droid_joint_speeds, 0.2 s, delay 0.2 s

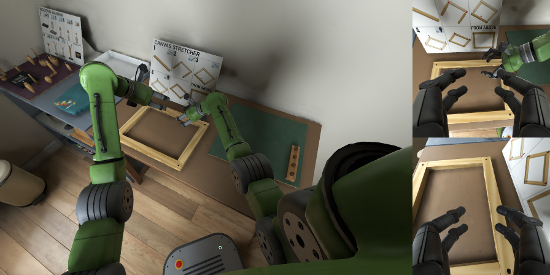R joints 3 2 65 28 54 -74 61, 702 -107 81, 54 46 -71, 65 -76 0, 54, tips 18 -35 147, 18 35 147, -18 34 146, -18 -34 146. L joints -10 12 63 52 62 -115 97, 655 -11 259, 41 -49 -77, -76 -64 0, 53, tips 18 35 146, 18 -35 146, -18 -34 146, -18 34 146. Torso joints 650. Base. Head -19 54. Camera 111 -25 727, 55 -19 -82, -32 -95 0

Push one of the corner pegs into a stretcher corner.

[0.00, 0.04, -0.03, -0.02, 0.00, 0.01, -0.01, 0.57, 0.000, 0.000, 0.000, 0.000, 0.000, 0.000, 0.000, 0.000, 0.000, 0.000, 0.000, 0.000, 0.00, 0.03, -0.03, -0.02, -0.01, 0.02, -0.01, 0.58, 0.000, 0.000, 0.000, 0.000, 0.000, 0.000, 0.000, 0.000, 0.000, 0.000, 0.000, 0.000, 0.000, -0.004, 0.000, 0.00, 0.00, 0.00]
